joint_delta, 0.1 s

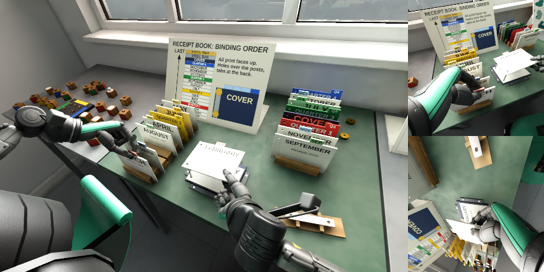R joints 59 12 -89 117 12 -70 -133, 370 208 837, 58 81 -8, 2 -11 -99, 0, tips 15 40 124, 24 54 125, 6 54 125, -10 42 56, -22 41 51. L joints 120 146 -108 123 108 -62 -10, 271 458 869, 7 -49 -87, -99 -15 0, 0, tips 15 -40 124, 24 -54 126, 6 -54 125, -10 -40 64, -21 -40 58. Torso joints 193. Base. Head 38 36. Camera 151 54 1242, 52 50 -69, 60 -79 -12

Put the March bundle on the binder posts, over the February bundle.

Rt502521491i497490496m499489495r500500500l501499501 Lt503476490i497512495m499510495r500500497l501500498 B500500500
